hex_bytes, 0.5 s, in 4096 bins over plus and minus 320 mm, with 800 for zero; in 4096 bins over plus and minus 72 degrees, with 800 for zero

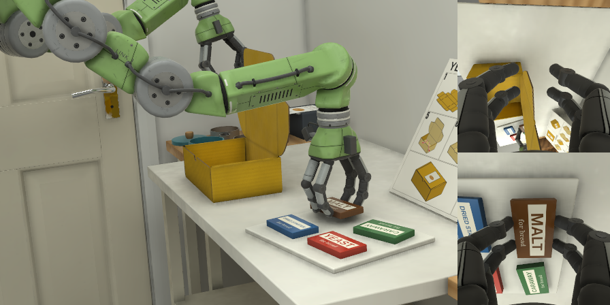R 172 430 1357, 0 100 0, 84 0 54, 50, tips 19 -32 146, 18 33 146, -18 33 146, -18 -33 146. L -16 247 1887, 26 96 -9, 92 -22 33, 39, tips 19 28 146, 18 -27 146, -18 -27 146, -18 28 146. Base. Camera 467, -2 23 97, 100 7 0

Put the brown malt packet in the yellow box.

A8D6F06928017FF516B8D800800800800800800800800800800800800800800800800800800B04800800800800800800800800800800800800800800800
